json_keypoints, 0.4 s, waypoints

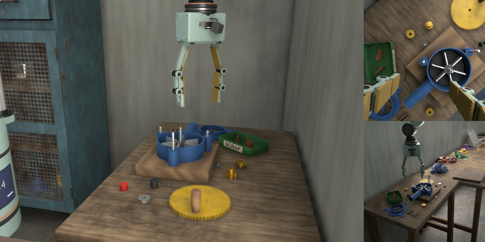R 710 200 185, 0 -1 -100, -77 -64 0, 110. Base. Camera 877 -734 407, -22 93 -30, 97 23 1
{"arm": {"points": [709.6, 200.5, 304.7, 759.7, 241.3, 184.5, 660.0, 158.1, 184.9]}, "base": [0.0, 0.0, 0.000]}

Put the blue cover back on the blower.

{"arm": {"points": [720.8, 341.8, 247.4, 784.0, 360.2, 127.4, 657.4, 323.6, 127.5]}, "base": [0.2, 0.1, 0.000]}
